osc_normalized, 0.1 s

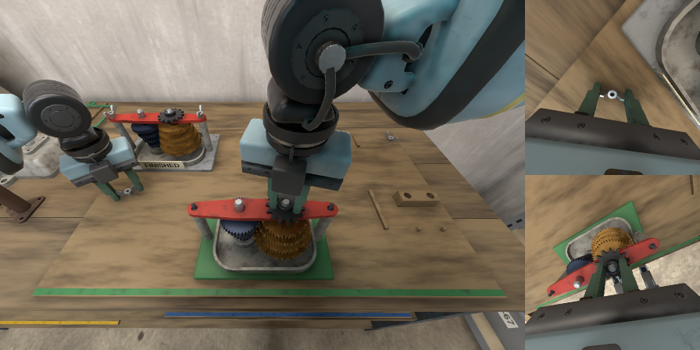R 385 -36 147, 0 0 -100, -25 -97 0, 24. L 499 316 24, 0 0 -100, 55 -84 0, 41. Base. Head 0 49. Camera 219 0 396, 66 0 -75, 0 -100 0

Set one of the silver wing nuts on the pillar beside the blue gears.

[-0.004, 0.006, 0.000, 0.000, 0.000, 0.000, 0.37, -0.006, -0.006, 0.056, 0.000, 0.000, 0.000, 0.97, 0.000, 0.000, 0.000, 0.000, 0.000]
